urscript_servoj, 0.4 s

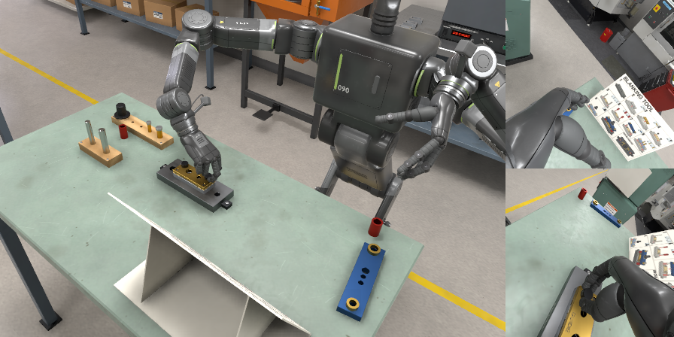R joints 96 57 -113 92 129 -55 -72, 443 -242 69, 0 0 -100, 3 100 0, 14, tips 16 32 124, 23 60 125, 7 62 125, -10 42 56, -22 42 51. L joints 69 59 -25 138 69 -103 144, 404 214 370, 57 -68 -47, -55 -73 40, 96, tips 15 12 123, 21 -106 124, 4 -106 125, -13 -107 122, -28 -104 102. Torso joints 346. Base. Camera 1087 369 816, -63 -45 -63, -61 79 5
servoj([1.6763, 1.0033, -1.9638, 1.6096, 2.2546, -0.9541, -1.2484]) # right
rq_move(219) # right
set_thumb([0.016, 0.032, 0.124]) # right
set_index([0.023, 0.060, 0.125]) # right
set_middle([0.007, 0.062, 0.125]) # right
set_ring([-0.010, 0.042, 0.056]) # right
set_little([-0.022, 0.042, 0.051]) # right
servoj([1.1969, 1.0301, -0.4325, 2.4133, 1.1957, -1.7975, 2.5186]) # left
rq_move(0) # left
set_thumb([0.015, 0.012, 0.123]) # left
set_index([0.021, -0.106, 0.124]) # left
set_middle([0.004, -0.106, 0.125]) # left
set_ring([-0.013, -0.107, 0.122]) # left
set_little([-0.028, -0.104, 0.102]) # left
set_torso([0.346])
set_base([0.000, 0.000, 0.0000])

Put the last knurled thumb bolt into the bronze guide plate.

servoj([1.9047, 1.0923, -2.2377, 1.8814, 1.8395, -0.5417, -0.3695]) # right
rq_move(254) # right
set_thumb([0.016, 0.050, 0.117]) # right
set_index([0.022, 0.051, 0.122]) # right
set_middle([0.006, 0.050, 0.120]) # right
set_ring([-0.010, 0.043, 0.056]) # right
set_little([-0.021, 0.041, 0.051]) # right
servoj([1.2143, 1.0229, -0.4339, 2.4072, 1.2024, -1.8096, 2.5189]) # left
set_torso([0.342])
set_base([0.000, 0.000, -0.0004])
